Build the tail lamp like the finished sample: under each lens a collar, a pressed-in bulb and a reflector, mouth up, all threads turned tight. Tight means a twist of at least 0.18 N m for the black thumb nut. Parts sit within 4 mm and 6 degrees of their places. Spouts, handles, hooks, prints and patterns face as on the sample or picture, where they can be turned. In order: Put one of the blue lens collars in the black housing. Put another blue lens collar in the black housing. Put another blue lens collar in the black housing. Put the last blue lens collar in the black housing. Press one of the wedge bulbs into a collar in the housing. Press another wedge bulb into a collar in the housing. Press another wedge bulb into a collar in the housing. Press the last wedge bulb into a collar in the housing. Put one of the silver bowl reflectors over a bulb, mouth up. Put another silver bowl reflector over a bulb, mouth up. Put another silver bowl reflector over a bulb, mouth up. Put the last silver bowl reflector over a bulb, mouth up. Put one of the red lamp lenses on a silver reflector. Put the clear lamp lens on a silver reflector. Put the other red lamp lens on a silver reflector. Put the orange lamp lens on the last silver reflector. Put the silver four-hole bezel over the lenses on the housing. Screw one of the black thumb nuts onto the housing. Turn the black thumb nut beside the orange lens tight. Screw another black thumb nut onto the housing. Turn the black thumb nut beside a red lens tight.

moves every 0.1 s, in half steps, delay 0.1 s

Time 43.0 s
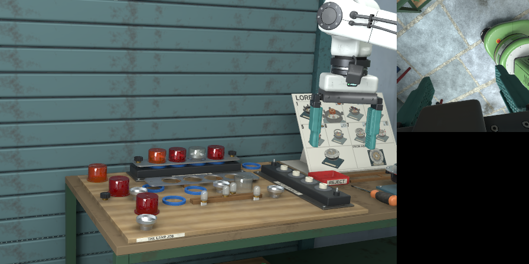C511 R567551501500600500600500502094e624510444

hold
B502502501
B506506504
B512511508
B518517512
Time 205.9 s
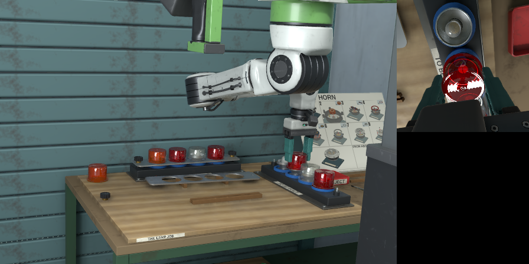C511 R582601674500600500592500540057e505545644

R500516500
R499516498e499500498
R499516498
R500514500500500500511
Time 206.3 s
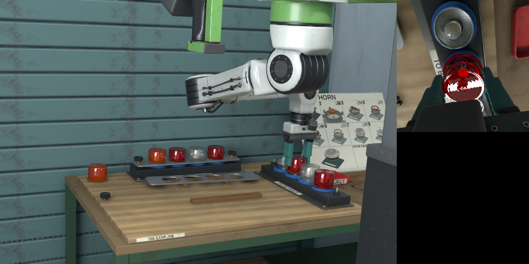C511 R582605674500600500592500540057e505546644

hold
hold
hold
hold
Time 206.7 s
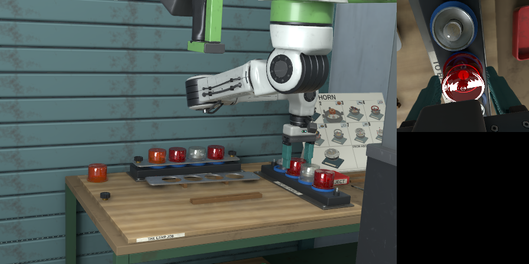C511 R582606674500600500592500540068e505546643

hold
R500486500
R499470498
R487450498
R469438498500500500503
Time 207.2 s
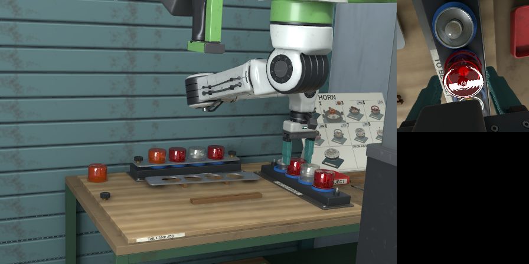C511 R581600673500600500592500540068e504544644

R436452497
R407476494e431480446
R390494493e422486430
R389500491e428492425
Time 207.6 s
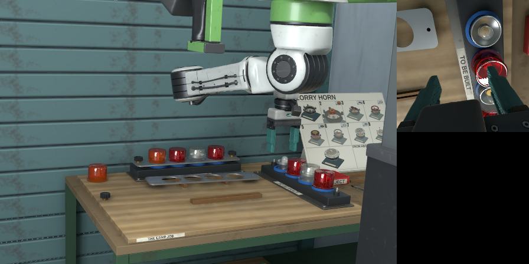C511 R563593673500600500592500540071e490539633

R387502493e433494421
R387502493e440494420
R388502494e447492422
R390502493
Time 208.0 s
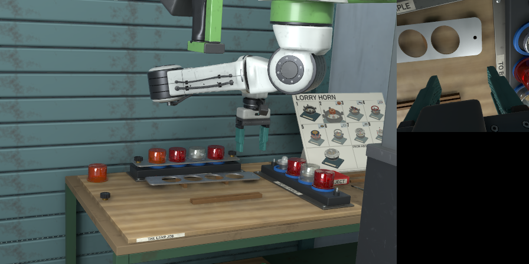C511 R539594671500600500592500540071e477538616

R390502493
R390502493
R388502494e472490432
R387502493e477488438
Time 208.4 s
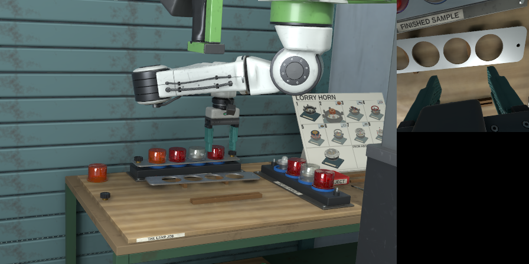C511 R515595670500600500592500540071e470537601

R389502491e482488446
R390502493e485492449
R388500494e489492457
R388502494e491494463
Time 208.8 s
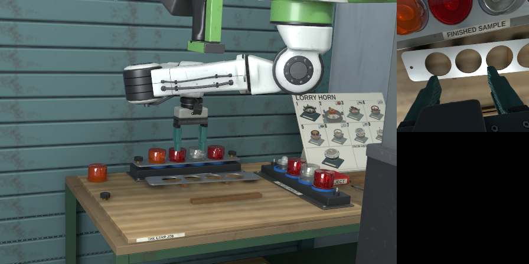C511 R491595669500600500592500540071e466535590

R390502493e493494471
R390502493e496496480
R390502493e497492484
R390502493e498492491
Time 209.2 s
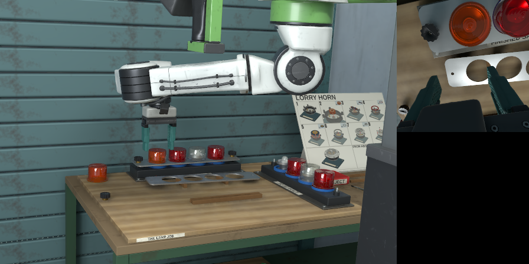C511 R467596667500600500592500540071e465534585

R387500493e498492501
R388502494e501494510
R388504494e503496519
R394512495e505498527
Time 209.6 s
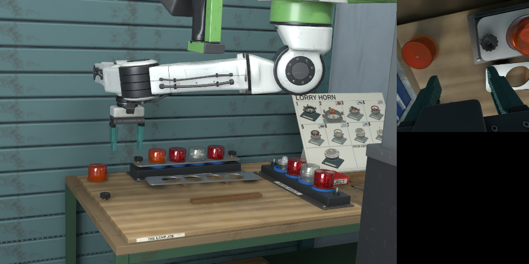C511 R439597666501600500592499540071e466533587

R410532494
R431548497
R462548499
R484536500
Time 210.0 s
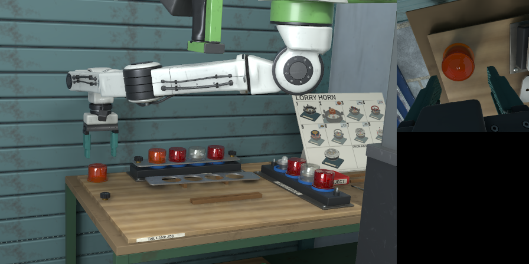C511 R427605665501600500592499540071e468536594

R498518501
hold
hold
R500500500
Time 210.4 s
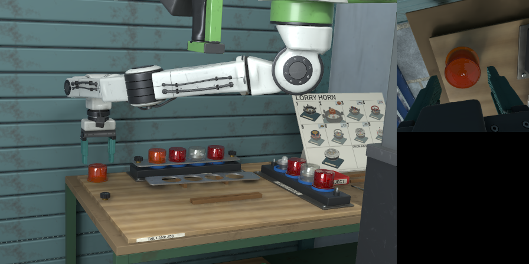C511 R427607665500600500592500540071e468537594

hold
R500506500
R501516502
R501528502
R498534501
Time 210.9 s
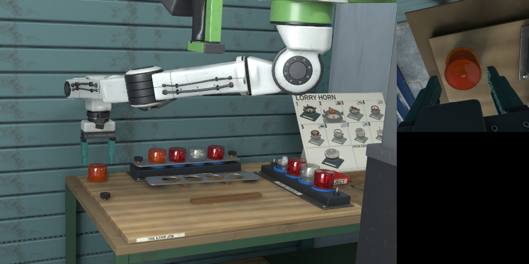C511 R427610665500600500592500540071e469539595

R498530501
R500520500
hold
hold
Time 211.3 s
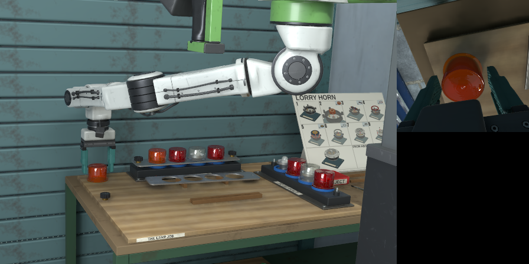C511 R427615665500600500592500540071e469542596

R500500500500498500481
hold
hold
hold
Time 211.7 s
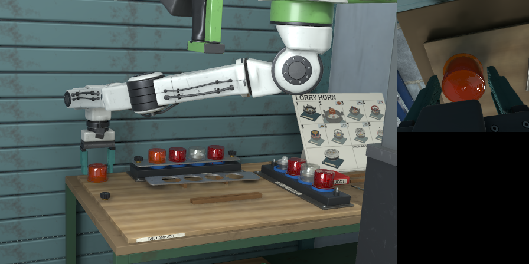C511 R427615665500600500591500541067e470542596

hold
hold
hold
R500498500500500500495
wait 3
R502486499
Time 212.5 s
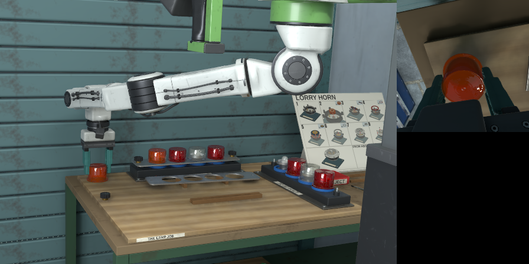C511 R427615665500600500591500541056e470542596

R502468499
R506440500
R514420504e488454481
R532410506
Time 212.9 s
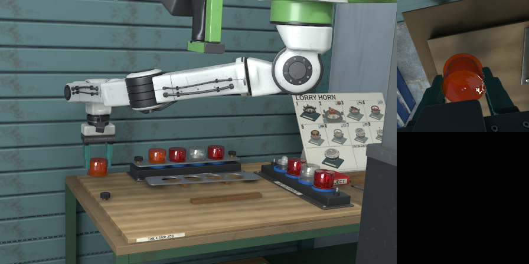C511 R427606665500600500591500541056e467536593

R558416508
R583442512
R600470516
R608488520
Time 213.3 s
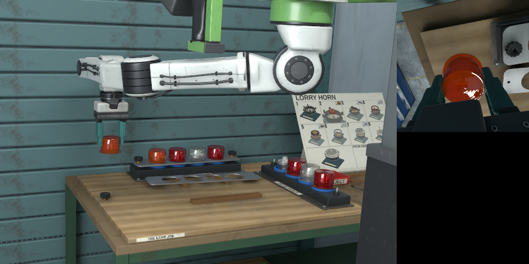C511 R441591667499600500591500541056e466531588

R612496518
R614500520
R614500520e505508517
R611498520e506506522
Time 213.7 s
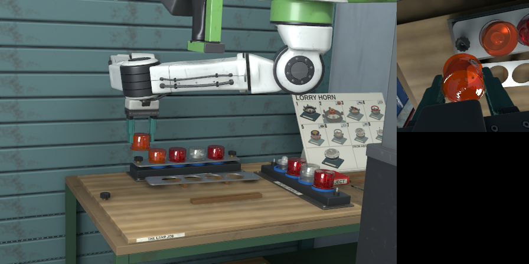C511 R465591672500600500591500541056e466533590

R611498520e508506530
R612498518e509506535
R612498518e512504540
R609498518e515506548
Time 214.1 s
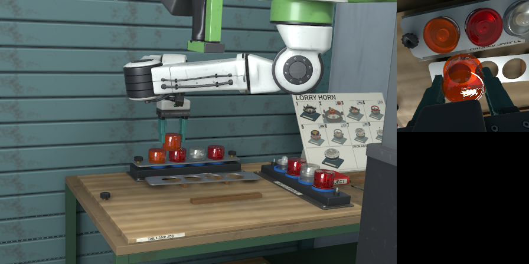C511 R489590676500600500591500541056e468534597

R609498518e518506551
R612498518e522508555
R612498518e527508561
R611498520e533504567
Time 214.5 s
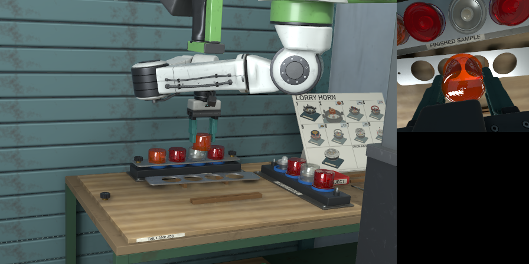C511 R513590679500600500591500541056e473535609

R611498520e537502569
R609496518e542504569
R611498517e549506571
R612498518e552500571
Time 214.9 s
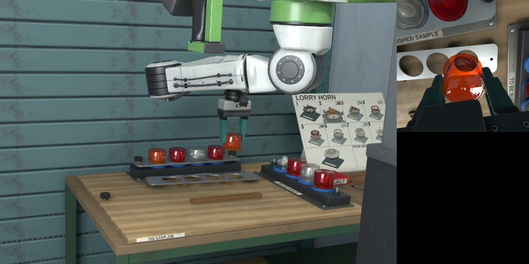C511 R536590683500600500591500541056e482536625

R611498520
R608498520
R607500518
R598504515502502499500e565502555
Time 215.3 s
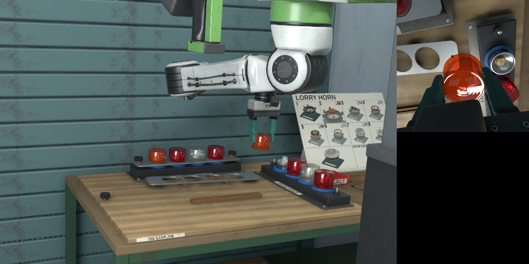C511 R563590688500600500591500541056e496537640

R583510512e558502545
R550520509
R521524503
R504516502
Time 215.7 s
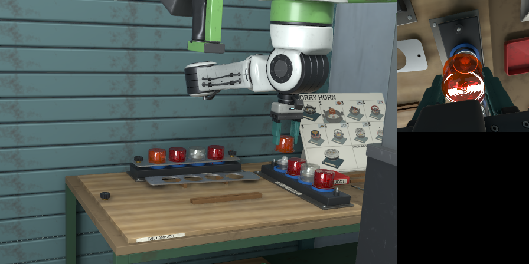C511 R574593690500600500592500540056e505538646

hold
hold
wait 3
R499506498
R499516498
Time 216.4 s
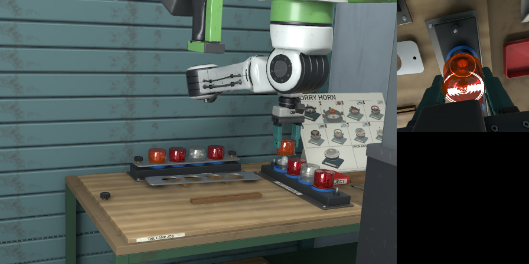C511 R575594690500600500592500540056e505539646

R502526499
R502528499
R500522500
R500514500
